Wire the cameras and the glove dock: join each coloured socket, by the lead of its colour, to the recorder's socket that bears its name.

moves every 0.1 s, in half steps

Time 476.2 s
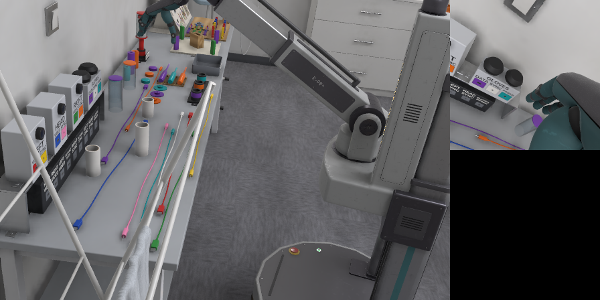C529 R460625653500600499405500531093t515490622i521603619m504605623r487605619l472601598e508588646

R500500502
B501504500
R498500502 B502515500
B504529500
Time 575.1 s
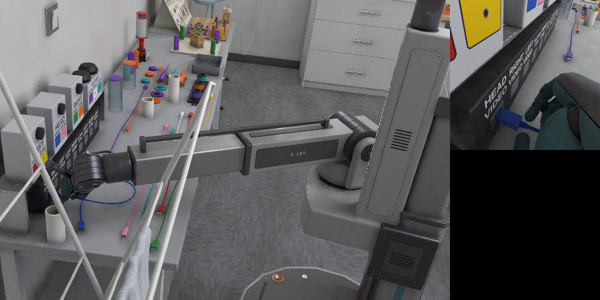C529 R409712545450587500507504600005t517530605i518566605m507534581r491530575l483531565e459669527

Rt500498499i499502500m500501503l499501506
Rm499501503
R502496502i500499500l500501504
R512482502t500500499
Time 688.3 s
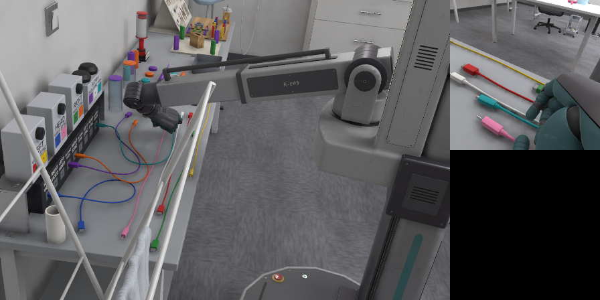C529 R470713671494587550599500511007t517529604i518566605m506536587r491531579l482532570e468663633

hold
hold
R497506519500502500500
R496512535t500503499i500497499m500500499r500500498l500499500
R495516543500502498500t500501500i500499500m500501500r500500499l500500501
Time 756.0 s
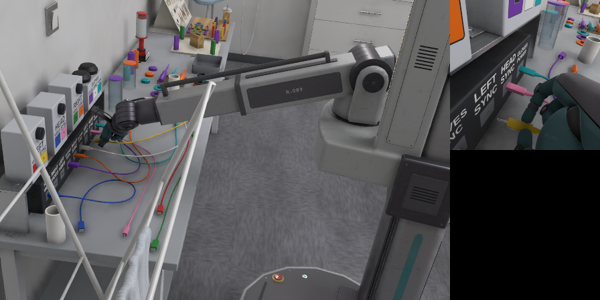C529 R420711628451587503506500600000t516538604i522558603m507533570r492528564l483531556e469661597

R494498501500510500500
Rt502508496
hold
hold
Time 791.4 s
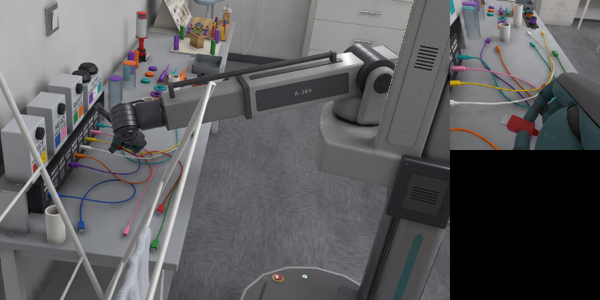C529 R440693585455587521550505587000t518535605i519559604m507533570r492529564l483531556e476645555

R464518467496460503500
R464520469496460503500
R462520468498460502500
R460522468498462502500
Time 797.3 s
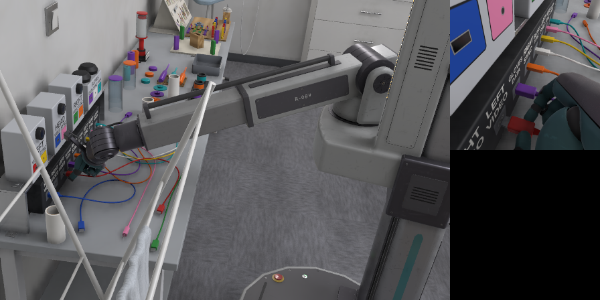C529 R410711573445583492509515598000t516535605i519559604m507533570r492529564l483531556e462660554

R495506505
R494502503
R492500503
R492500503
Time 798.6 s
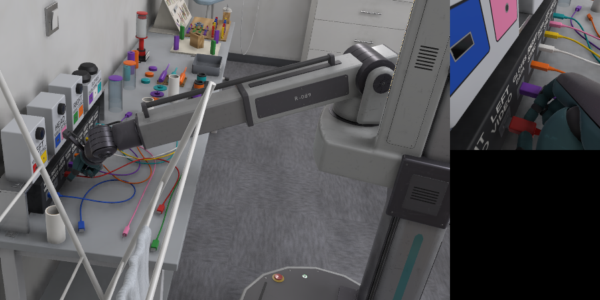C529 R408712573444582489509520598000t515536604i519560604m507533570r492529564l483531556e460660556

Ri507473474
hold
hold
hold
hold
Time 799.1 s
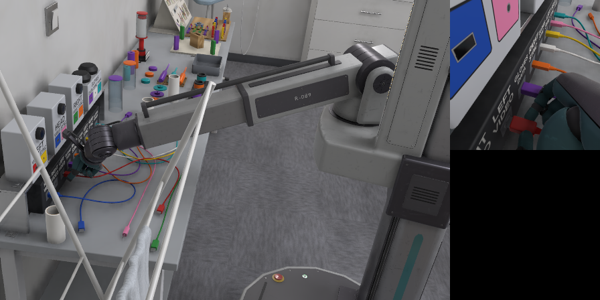C529 R408712573444582488509520598000t514537604i519561603m507533570r492529564l483531556e460660557

R486502502
R480502503
R478502502
R474504502
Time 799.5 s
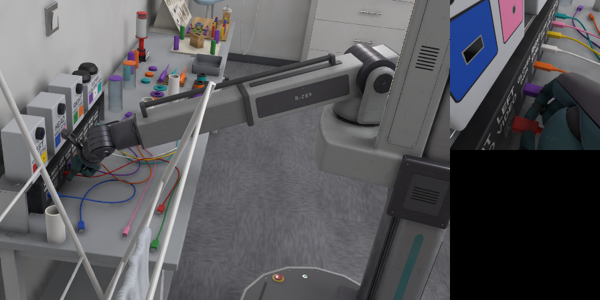C529 R407711573444582489509520598000t513537603i519561603m507533570r492529564l483531556e459660556

hold
hold
hold
R492504503t509528478i507473477
R496502503t508521484i505477484m500500504r499500502l500500502
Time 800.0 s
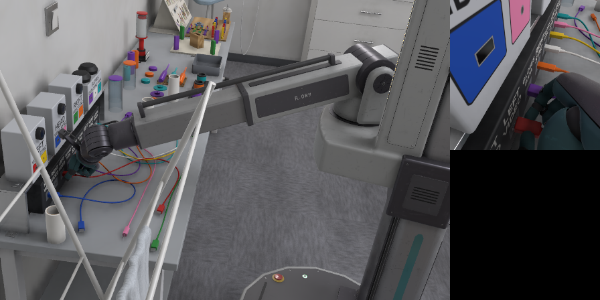C529 R405711573444582489509520598000t513537604i519561603m507533570r492529564l483531556e458660556

R498502502t505505495i501491496m500501511r499499506l500500508
R501504504t504494501i499504502m500502510r499501509l500500509
Rt504491502i499506502m499504512l499501512
R498502502t504491502i499506502r500502506
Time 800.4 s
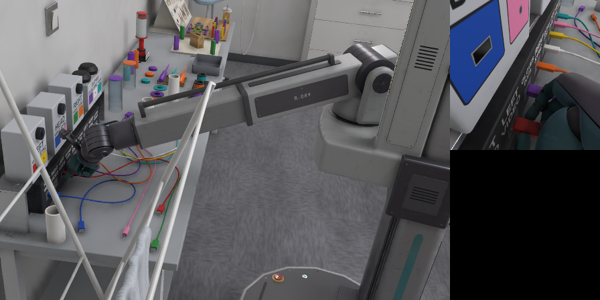C529 R406711573444582489509520598004t517530605i518564604m506535582r491530574l482531567e458660557

R506504501504500497500t502495500i499506502m500501505r500502505
R514504502509498494500t500500499m500501503r500502505
R522504500513498494500m500501502r499502504
R524504498515498493500
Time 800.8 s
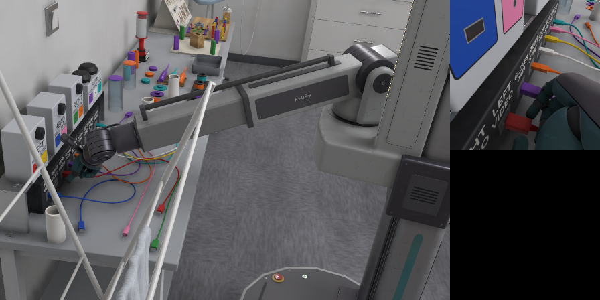C529 R409712573447585494508512599009t518529604i517569606m506536586r491532580l482532570e460661554

R522502498515498493500i500499500m500500501
R520502499513496496500i500498499r500500499
R512500500508498497500r501499498
hold
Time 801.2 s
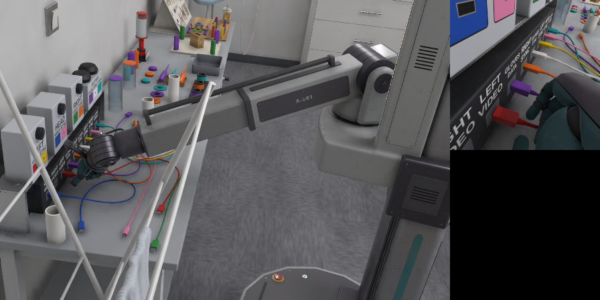C529 R413712573450587500507504600008t517529604i518567605m506536587r491532579l482532570e463663551

Ri500499500
hold
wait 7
R496498503
R494494501
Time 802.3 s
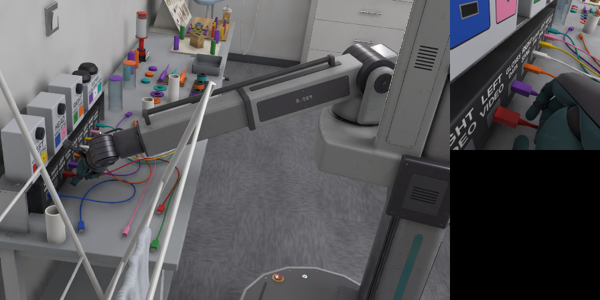C529 R412712573450587500507504600008t517529604i518567605m506536587r492531579l482532570e462662551

hold
hold
R498500502
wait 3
R499500508t500503500i500496500
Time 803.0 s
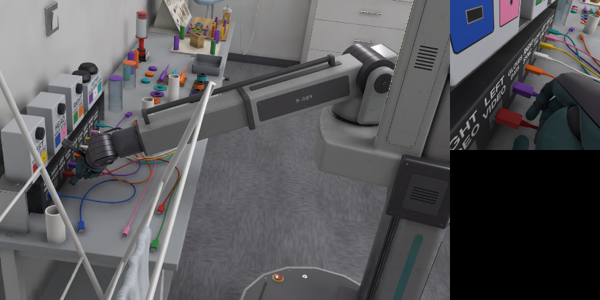C529 R412712573450587500507504600008t517529604i518567605m506536587r492531579l482532570e462662551

R498502512t500504500i501495499
Rt500504500i501495499
R499502504t500503500i501495499
Ri500495499
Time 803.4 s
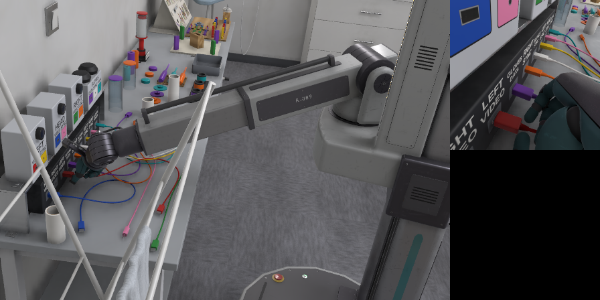C529 R412712574450587500507504600000t517533604i519561604m506536587r492531579l482532570e461662552

R500500502t500502500i500495499
Rt500497500i501495499
Ri501495499
R498498498t500502499i500498499
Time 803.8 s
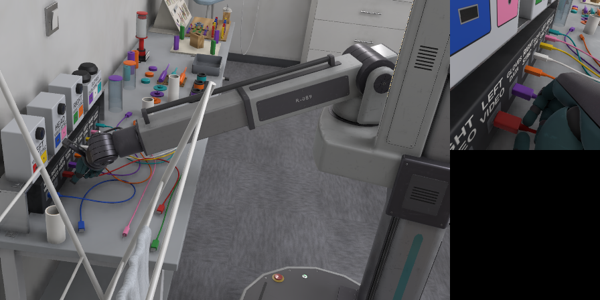C529 R412712574450587500507504600000t517533604i519556604m506536587r492531579l482532570e461662552

R495496497t501509496i501495496m500499497r500499496l501500498
R493494497t502514493i502491493m500498496l502499496
R491496497t502515492i503488492m500498496r500499496
R488498500t502515492m500498496r500499496l502499496
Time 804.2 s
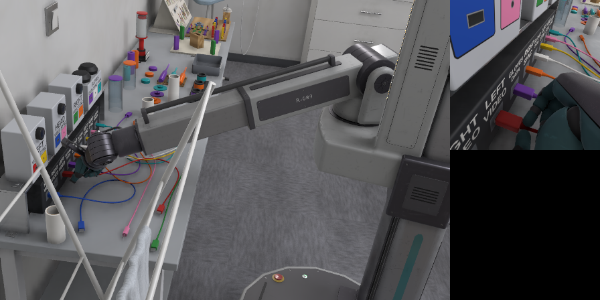C529 R411711573450587500507504600000t517536604i520555602m506535584r492531575l483531567e461662551

R484500501i503488492m500498496r500499496l501499496
Rt502514491m500498496r500499496l501499496
Rt502514490i503487491m500499496r500499496l501499496
Rm500499496r500499496l501500497
R486500502500498500500m500499496r500499496l501500497
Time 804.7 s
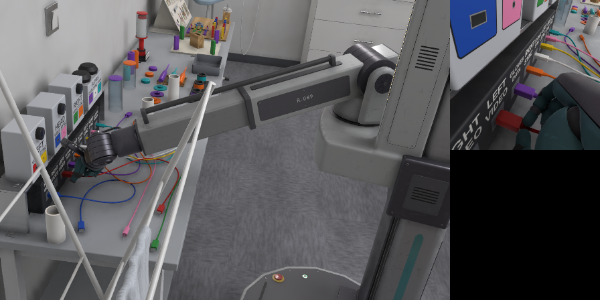C529 R411711573450587500507504600000t517537605i519555603m507532577r492529569l484530560e461662551

Rm500499496r500499496
Rm500499496r500499496l500501498
Rl500501499
R490500504t502509494i502493495m500501502r499500500l500500502
R496500503t500499497i499503500r499501506l500500505
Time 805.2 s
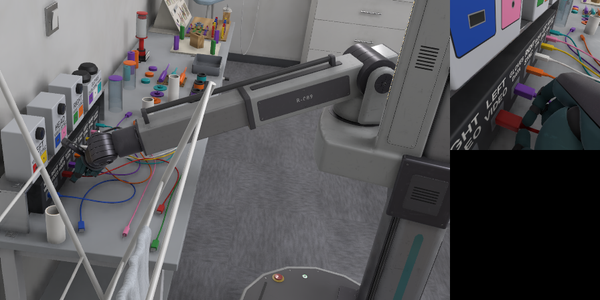C529 R411712573450586500506504600000t519537605i521555603m507532574r492528567l483530559e461662551

R498500502500500500500t499492499i498511502m500503511l499501511
R498498502t499491501i498513503m500503510r499503507l499501508
Rt500492502i497513503r500503506
R502498502t500497500i498505501m499503504r500502504l500501502
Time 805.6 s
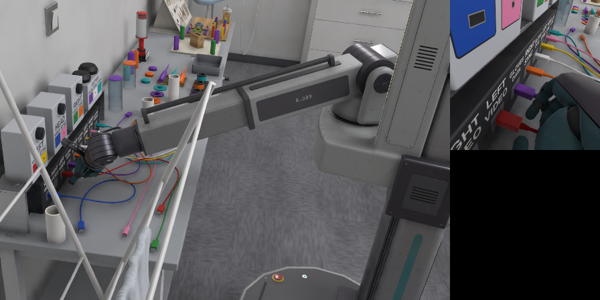C529 R411711573450586500506504600009t517528605i518569606m507535585r491531576l482531567e461662551

Ri499500500l501501502
Rl500501503
R500498502m500500501l500501503
R511484502
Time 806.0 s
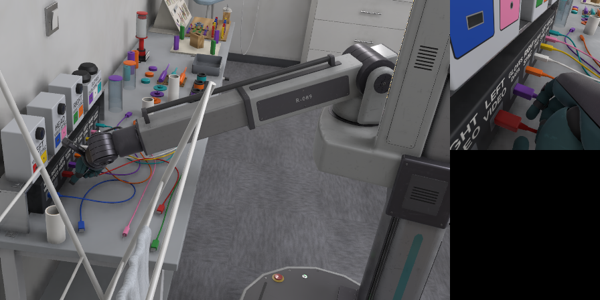C529 R412711573450586500506504600010t517528604i517568605m506536586r491532578l482532570e462661551

R524466500
R536452498500496500500
R544452495500492500500
R550464484500482500500
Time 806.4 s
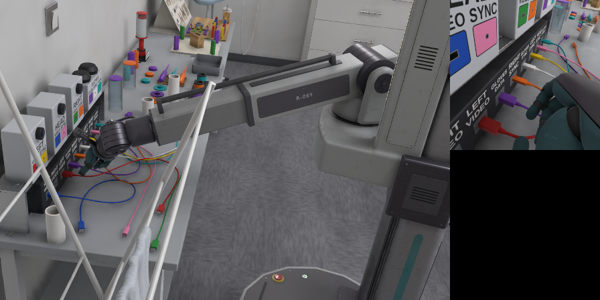C529 R420702572450586498502504600009t517528604i517568605m506536587r491532578l482532570e470654551

R552476473500470500500
R552486469500464500500
R550492469500462500500
R548496470500460502500
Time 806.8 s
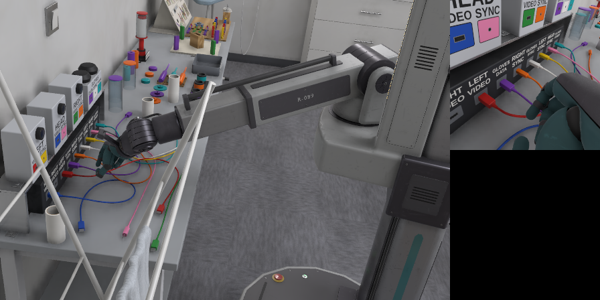C529 R431699564452586485476503597009t517528604i517568605m506536587r491532578l482532570e486650552

R548496470500460502500
R547496468500462500500
R547494468500462500500
R547494468500462500500
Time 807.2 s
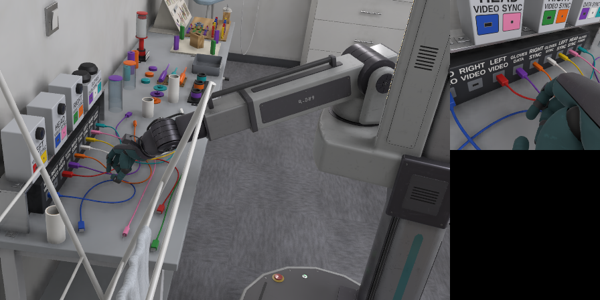C529 R440698557456586474452502588009t517528604i517568605m506536587r491532578l482532570e501649555

R548494470500460500500
R548494470500460500500
R548496470500462500500
R545496468500462500500
